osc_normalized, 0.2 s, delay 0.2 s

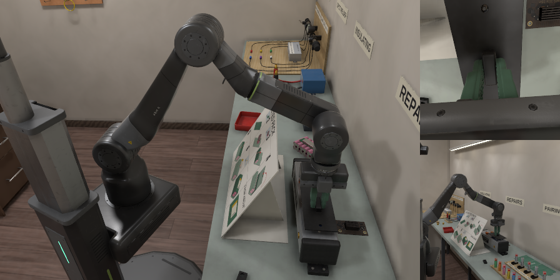R 193 -579 133, 0 0 -100, 38 -93 0, 15. Base. Camera -488 -692 787, 70 45 -56, 51 -86 -6

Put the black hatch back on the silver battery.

[-0.001, 0.000, -0.029, 0.000, 0.000, 0.000, 1.00, 0.000, 0.000, 0.000]
